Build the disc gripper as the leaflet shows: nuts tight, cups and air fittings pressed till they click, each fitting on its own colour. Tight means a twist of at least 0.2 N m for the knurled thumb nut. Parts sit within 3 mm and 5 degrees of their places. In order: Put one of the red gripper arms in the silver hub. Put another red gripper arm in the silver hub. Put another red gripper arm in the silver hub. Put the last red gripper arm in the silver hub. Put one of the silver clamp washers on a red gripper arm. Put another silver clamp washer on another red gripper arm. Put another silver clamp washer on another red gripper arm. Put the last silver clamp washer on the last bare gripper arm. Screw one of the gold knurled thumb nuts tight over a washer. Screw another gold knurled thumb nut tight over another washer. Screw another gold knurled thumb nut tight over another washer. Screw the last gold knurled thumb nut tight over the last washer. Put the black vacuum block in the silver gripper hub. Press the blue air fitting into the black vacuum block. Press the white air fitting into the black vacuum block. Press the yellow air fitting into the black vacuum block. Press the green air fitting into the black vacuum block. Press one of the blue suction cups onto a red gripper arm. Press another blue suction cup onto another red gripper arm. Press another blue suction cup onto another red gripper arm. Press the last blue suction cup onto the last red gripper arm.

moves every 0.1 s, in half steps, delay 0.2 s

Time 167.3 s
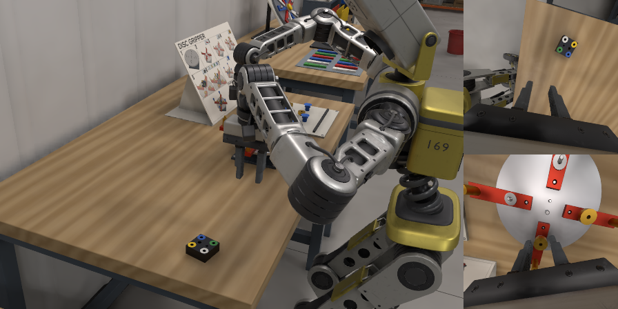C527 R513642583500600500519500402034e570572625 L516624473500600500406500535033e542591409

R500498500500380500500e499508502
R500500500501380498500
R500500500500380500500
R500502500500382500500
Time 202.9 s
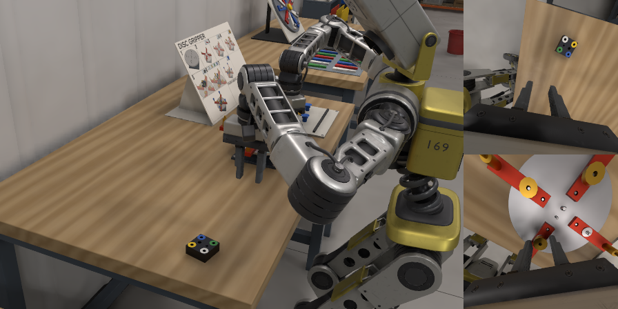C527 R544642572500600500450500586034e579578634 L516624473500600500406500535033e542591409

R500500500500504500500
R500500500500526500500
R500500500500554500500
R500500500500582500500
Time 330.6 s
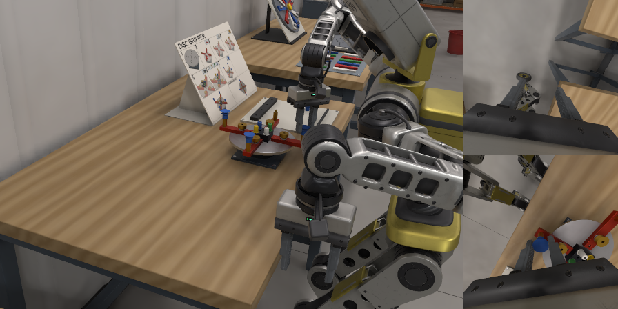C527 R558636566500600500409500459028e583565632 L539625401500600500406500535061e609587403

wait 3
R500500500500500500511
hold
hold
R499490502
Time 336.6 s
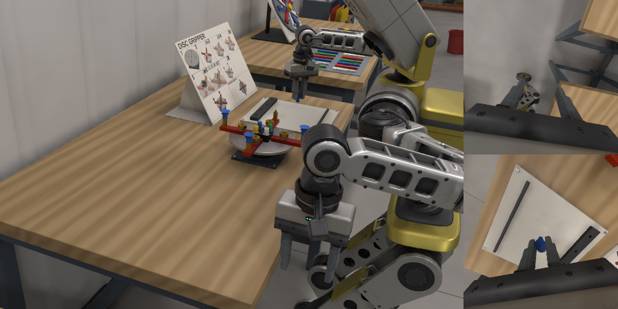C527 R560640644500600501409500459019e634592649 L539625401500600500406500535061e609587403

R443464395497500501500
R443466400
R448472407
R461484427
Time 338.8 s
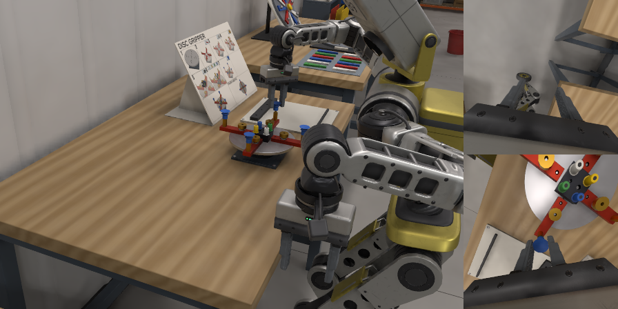C527 R540634606500600500409500459028e600580645 L539625401500600500406500535061e609587403

R500512500
R500510500
R500514500
R500518500
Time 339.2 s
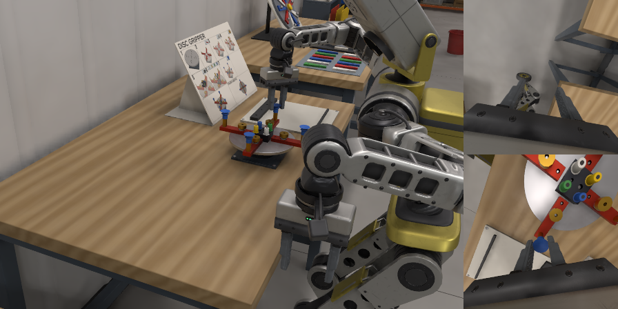C527 R540635606500600500409500459028e600581645 L539625401500600500406500535061e609587403

R499520502
R499518502
R500512500
R500508500
R500506500
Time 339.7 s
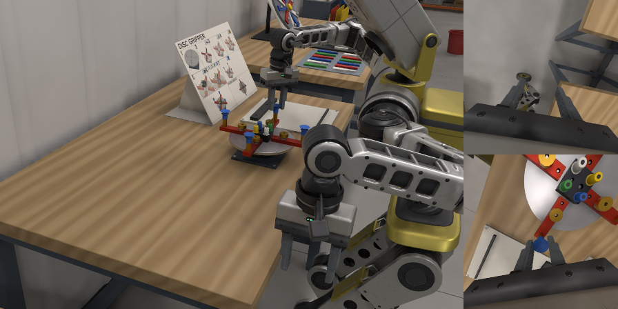C527 R540636606500600500409500459028e600581646 L539625401500600501406500535061e609587403

R500504500
hold
hold
R500500500
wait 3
R500500500500500500512
hold
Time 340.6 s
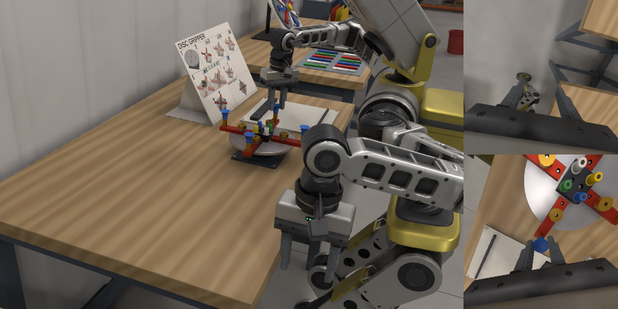C527 R540636606500600500409500459028e600581646 L539625401500600500406500535061e609587403

hold
hold
R500496500
R500486500
R505472498
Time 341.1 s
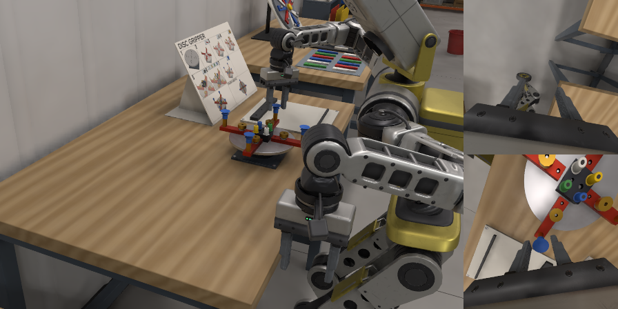C527 R540636606500600500409500459040e600581646 L539625401500600500406500535061e609587403

R516456495
R530442488
R550436480
R562438475
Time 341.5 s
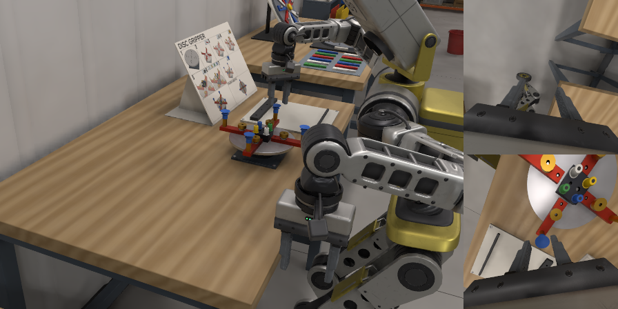C527 R541630606500600500409500459040e602579646 L539625401500600500406500535061e609587403

R561446477
R550458480
R536472487
R520484492
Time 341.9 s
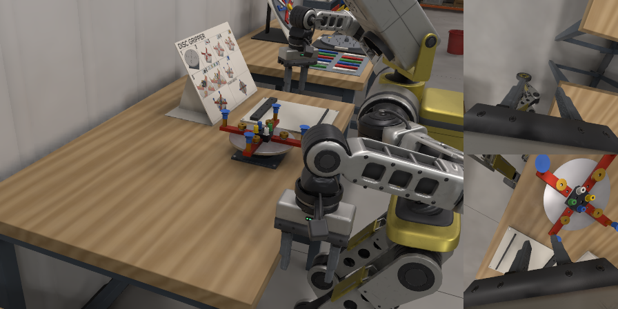C527 R553617601499600500409499459040e608576646 L539625401500600500406500535061e609587403

R508494497
hold
R500500500
hold
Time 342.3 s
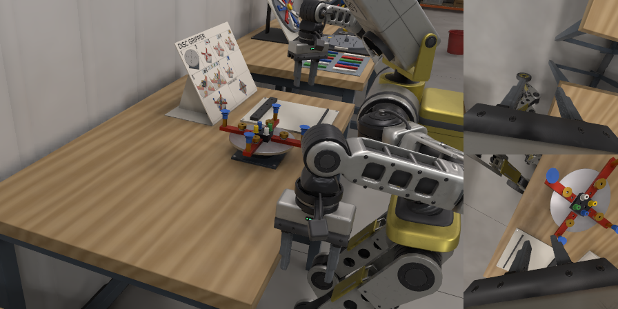C527 R558612599499600500409499459040e611575646 L539625401500600500406500535061e609587403

hold
hold
hold
hold
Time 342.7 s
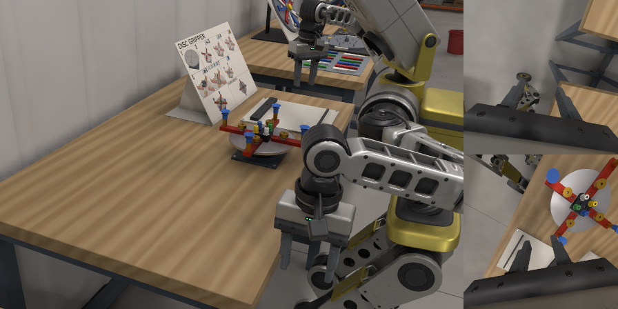C527 R558612599500600500409500459040e611575646 L539625401500600500406500535061e609587403

hold
hold
hold
hold
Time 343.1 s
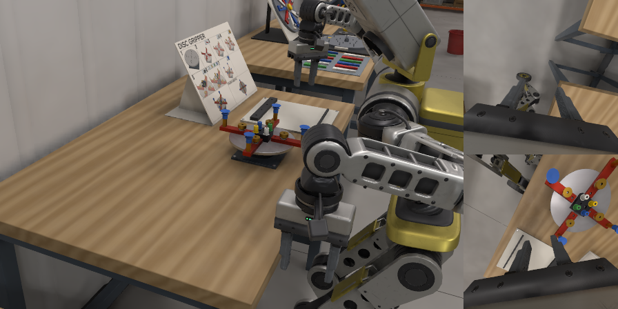C527 R558612599500600500409500459040e611575646 L539625401500600500406500535061e609587403

done
